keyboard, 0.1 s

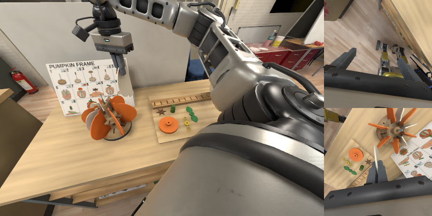R -151 189 381, 0 100 0, -94 0 33, 3. L -345 206 -105, 0 100 0, 67 0 74, 110. Base. Head -48 45. Camera 508, 0 71 71, 100 0 0

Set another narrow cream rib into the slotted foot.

R> a19 r4 s20 q8 x3
